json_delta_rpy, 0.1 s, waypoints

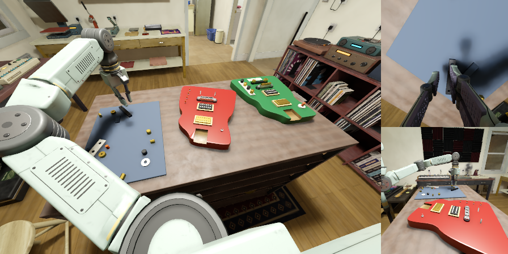R 802 161 95, 0 -1 -100, -62 79 -1, 20. Base. Head -14 48. Camera 232 -19 466, 65 -16 -74, -24 -97 0

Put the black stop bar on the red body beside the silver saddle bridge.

{"arm": {"position": {"x": 2.8, "y": 36.2, "z": 0.6}, "rotation": {"roll": 0.4, "pitch": -0.1, "yaw": 1.0}}, "base": {"forward": -0.2, "left": 0.4, "turn_left": 0.0}, "head": {"pan": 0.8, "tilt": 0.0}}
